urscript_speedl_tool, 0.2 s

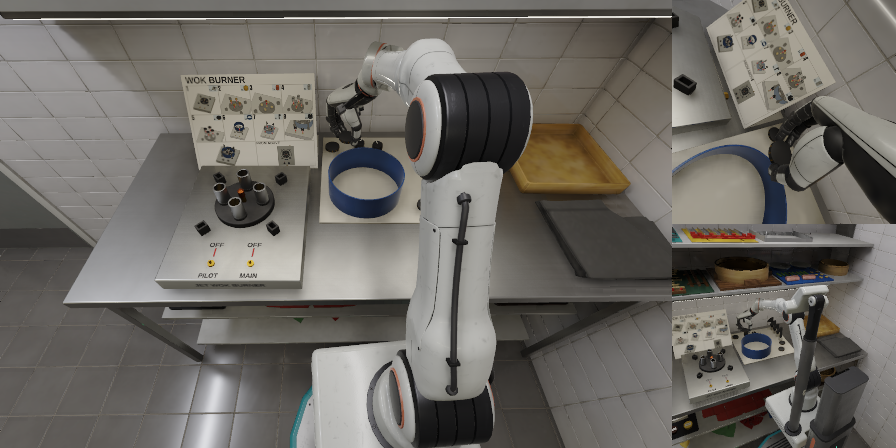R 33 555 770, 11 99 9, -61 0 79, 44, tips 22 32 176, 34 96 178, 9 97 178, -14 60 80, -31 59 72. Base. Camera 711, 0 80 61, 100 0 0

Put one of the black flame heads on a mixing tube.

speedl(in_tool([0.267, 0.056, -0.071, 0.00, 0.00, 0.00]), a=5)
rq_move(201)
set_thumb([0.000, 0.000, 0.000])
set_index([0.000, 0.000, 0.000])
set_middle([0.000, 0.000, 0.000])
set_ring([0.000, 0.000, 0.000])
set_little([0.000, 0.000, 0.000])
set_base([0.000, 0.000, 0.00])
